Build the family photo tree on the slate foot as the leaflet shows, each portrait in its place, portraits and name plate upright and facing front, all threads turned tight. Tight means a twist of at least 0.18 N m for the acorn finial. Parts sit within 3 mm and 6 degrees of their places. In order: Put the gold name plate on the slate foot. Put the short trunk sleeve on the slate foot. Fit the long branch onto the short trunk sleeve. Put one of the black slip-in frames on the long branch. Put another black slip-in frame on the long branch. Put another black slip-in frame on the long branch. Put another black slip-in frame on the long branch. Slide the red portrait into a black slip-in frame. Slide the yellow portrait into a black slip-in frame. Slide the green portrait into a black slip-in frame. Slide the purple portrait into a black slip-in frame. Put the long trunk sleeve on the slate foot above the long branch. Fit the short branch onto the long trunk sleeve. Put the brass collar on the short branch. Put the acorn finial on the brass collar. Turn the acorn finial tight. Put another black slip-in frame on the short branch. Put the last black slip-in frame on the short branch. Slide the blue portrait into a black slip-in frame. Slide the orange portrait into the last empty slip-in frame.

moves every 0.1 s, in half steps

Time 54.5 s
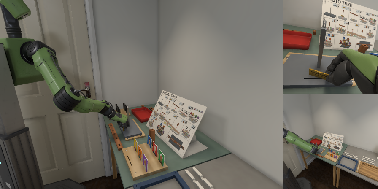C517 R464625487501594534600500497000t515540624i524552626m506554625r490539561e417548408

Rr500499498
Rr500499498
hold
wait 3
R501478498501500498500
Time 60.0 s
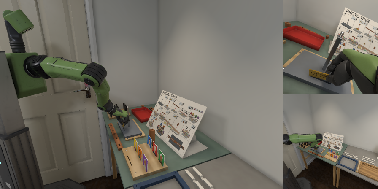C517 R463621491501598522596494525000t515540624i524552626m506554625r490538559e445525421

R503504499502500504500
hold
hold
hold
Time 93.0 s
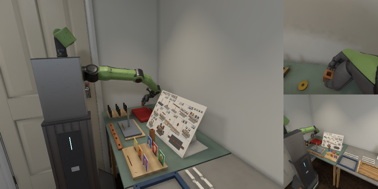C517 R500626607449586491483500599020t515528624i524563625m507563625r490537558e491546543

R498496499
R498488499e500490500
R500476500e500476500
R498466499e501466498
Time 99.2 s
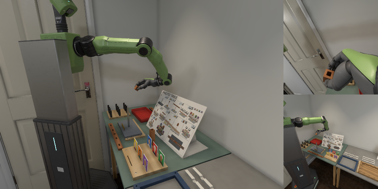C517 R492564516414546479470487595020t515528624i524563625m507563625r490537558e504494477

B500500418
B500500420
B500500423
B500500428
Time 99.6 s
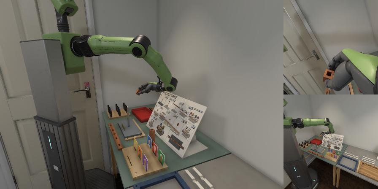C517 R494564487411546500493487599020t515528624i524563625m507563625r490537558e497494447

B500500433
B500500439
B500500446
B500500454
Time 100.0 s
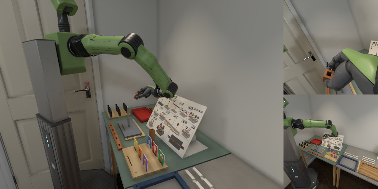C517 R492564465413546516512487598020t515528624i524563625m507563625r490537558e487494425

R499498503 B500500462
B500500470
B500500478
R500498503499498498500 B500500488
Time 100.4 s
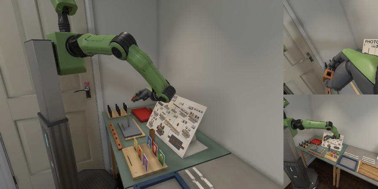C517 R489564455415546525521487597020t515528624i524563625m507563625r490537558e480494415

hold
hold
R500500503500500500500 B500500500
R500500500 E513500
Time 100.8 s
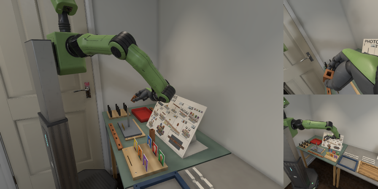C517 R489564454415547524521487597020t515528624i524563625m507563625r490537558e480494414

E536500
E559500
E566500
E551500
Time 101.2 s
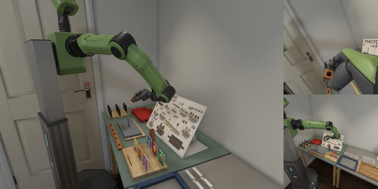C517 R489564454415547524521487597020t515528624i524563625m507563625r490537558e480494414

hold
hold
hold
hold
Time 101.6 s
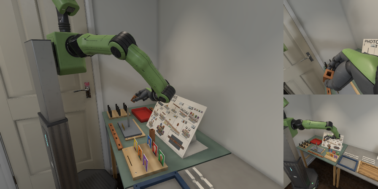C517 R489564454415547524521487597020t515528624i524563625m507563625r490537558e480494414

hold
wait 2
R500506500e500506500
R500520500e500520500
R500536500e500536500
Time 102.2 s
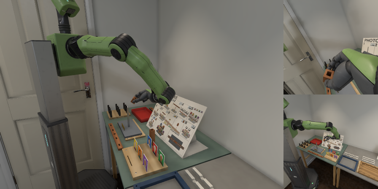C517 R489567454415547524521487597020t515528624i524563625m507563625r490537558e480496414

R501550502e500544500
R501558502e500546500
R500554500e500546500
R502550499e500546500
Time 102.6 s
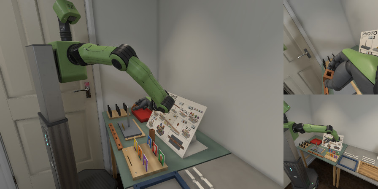C517 R489577454415548524521488597020t515528624i524563625m507563625r490537558e480506414

R503548501e500544500
R503542501e500544500
R503528501e501536502
hold
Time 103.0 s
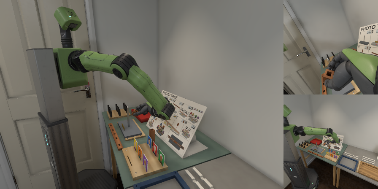C517 R489586454415547524521487597020t515528624i524563625m507563625r490537558e480515414

hold
hold
hold
hold
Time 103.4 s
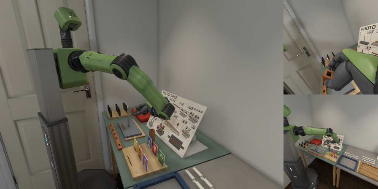C517 R489585454415547524521487597020t515528624i524563625m507563625r490537558e480515414

R502500525499494494500
R503500553499488487500
R501496582498480481500
R497494599497476477500
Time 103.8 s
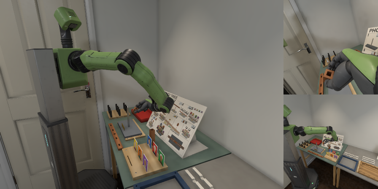C517 R489585466418555514508487599020t515528624i524563625m507563625r490537558e484511419

R490494602497474473500
R481494597499474472500
R471494589500476474500
R466494582500476474500
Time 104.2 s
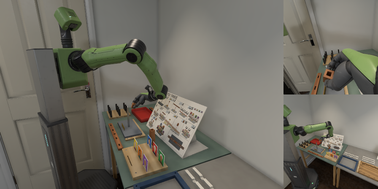C517 R485585485429570499487489598020t515528624i524563625m507563625r490537558e492500432

R458494575500474474500
R454494566498474475500
R457496551499478478500
R464496537500482480500
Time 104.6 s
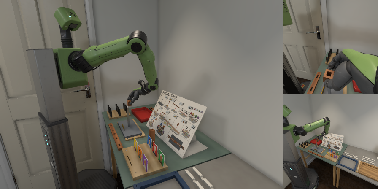C517 R477584497442580487469493595020t515528624i524563625m507563625r490537558e495490446

R471498523501486487500
R480498515500490491500
R490498507500496496500
hold
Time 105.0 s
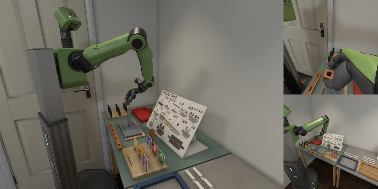C517 R473584500449584482462496592020t515528624i524563625m507563625r490537558e495485451

R500500500
hold
hold
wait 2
R500506500501500497500
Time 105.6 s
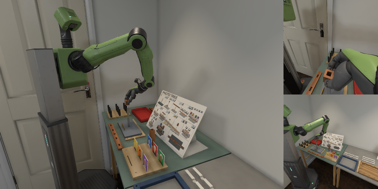C517 R473584500449584483462496592020t515528624i524563625m507563625r490537558e495485451

R502512499500502496500
R500520500499504494500
R498526501500506491500
R498520501501504493500
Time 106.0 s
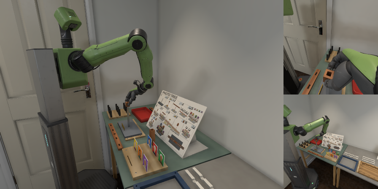C517 R473588500453587484464498593020t515528624i524563625m507563625r490537558e496487450

R498512501500502496500
R498506501
R496506502501502497500
R499508503500502496500
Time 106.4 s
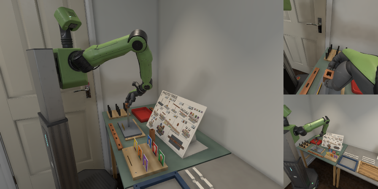C517 R473590500455588485465498594020t515528624i524563625m507563625r490537558e496488450

R498510501500502496500
hold
hold
hold
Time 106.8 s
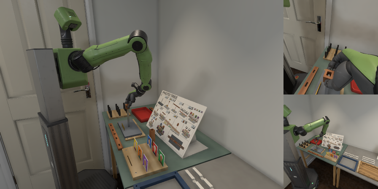C517 R473591500457589486466499594020t515528624i524563625m507563625r490537558e496488450

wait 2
R500502500
R500512500e500512500
R500526500e500528500
R501540502e500538500
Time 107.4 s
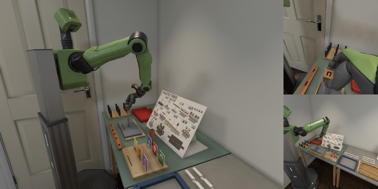C517 R473594500457589486466499594020t515528624i524563625m507563625r490537558e496491450

R501548502e500546500
R499558503e502550499
R498556501e502548499
R501550502e500546500
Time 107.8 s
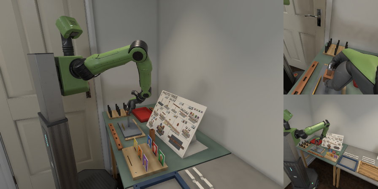C517 R473605500458589486467499594020t515528624i524563625m507564625r490537558e496501450

R501548502e500546500
R501550502e500546500
R499550503e500546500
R499548503e500546500
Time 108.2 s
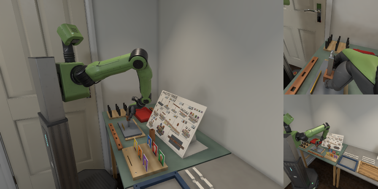C517 R473615500458589486467499594020t515528624i524564625m507564625r490537558e496511450

R501548502e500546500
R501548502e500546500
R499544503e500544500
R501536502e498540501
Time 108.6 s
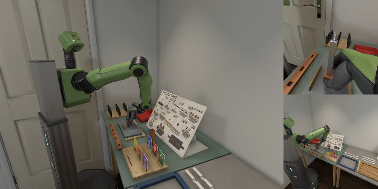C517 R473625500457589486467499594020t515528624i524564625m507564625r490537558e496521450

R501522502e498526501
hold
hold
hold
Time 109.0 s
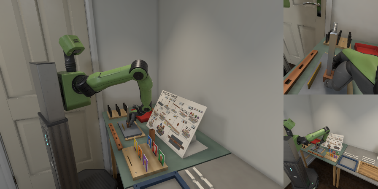C517 R473627500457589486466499594020t515528624i524563625m507563625r490537558e496524450

hold
Rt501519494i498490497m499490496
Rt501508498i499496499m500496499
Rt500499500i500501500m500501500
Rt500498500i500502500m500502500
Rt500498500i500503500m500503500
Rt500497500i500504500m500504500
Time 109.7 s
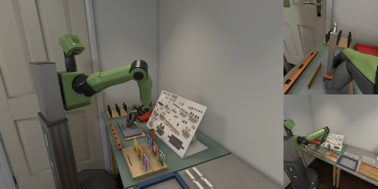C517 R473628500457589486466499594026t515525624i524566626m507566625r490537558e496524450

Rt500493500i500508500m500509500r500501503
Rt500494500i500507500r500501504
Rr500501504
Rt500499500r500502504
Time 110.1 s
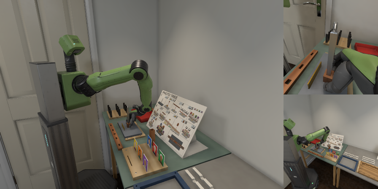C517 R473628500457589486466499594040t515519624i524574626m507575625r490539562e496524450

Rr500502504
hold
hold
R505490502499500503500m499500500
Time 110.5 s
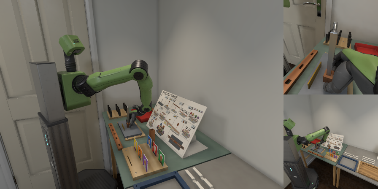C517 R473627500456589486466499594040t515519624i524574626m507575625r490540566e496524450

R511476506498500505500
R519460509498500510500
R526448509498498512500
R520446506498498512500
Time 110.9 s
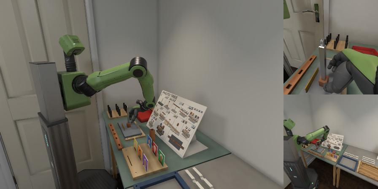C517 R476620502451586484466498594040t515519624i524574626m506575625r490540566e495521450

R510452502497498512500
R504462500497498512500
R502472499497498508500
R500484500
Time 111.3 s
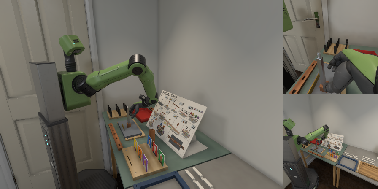C517 R478611502445582482464497593040t515519624i524574626m506575625r490540566e494518451

R500494500499500503500
hold
hold
hold
Rt500499501i499503501m500498499
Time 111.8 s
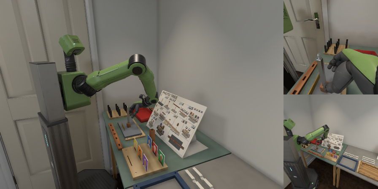C517 R478610502444581481465497594040t515519624i524574626m506575625r490540566e493517451

Rt500491502i498512502m499486491
Rt500480501i496522501m499472473
Rt500474498i495525497m500473463
Rt500479497i494518496m501487465
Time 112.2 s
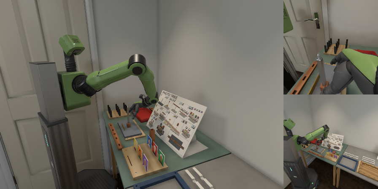C517 R478610502444581482465497594057t515500626i520598627m505547598r490540566e493517451

Ri495508497m501498479
Rt500495499m501499489
Rm500499495
Rt500505501i500499500m500499497
